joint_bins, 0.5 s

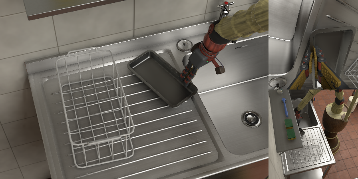R joints -6 20 41 81 32 31 -43, 652 142 48, 14 29 -95, -38 90 21, 2. Torso joints 301. Camera -269 656 1350, 57 -19 -80, -31 -95 1

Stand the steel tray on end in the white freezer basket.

134 95 114 152 119 159 160 1 128
